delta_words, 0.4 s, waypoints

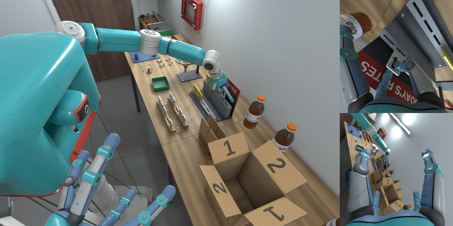R -72 258 122, 39 7 92, 92 -2 -39, 126, tips 0 -73 123, 72 0 123, 0 72 123, -72 0 123. L 265 638 754, 42 90 10, -84 42 -33, 0, tips 0 1 121, 96 0 108, 0 -11 125, -96 0 108. Base. Camera 779, -1 73 69, 100 1 0

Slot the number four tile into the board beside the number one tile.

R right 0 L right 1 down 3 away 1 tipleft 3t500496498i502500497m500509495r498500497 B500500500
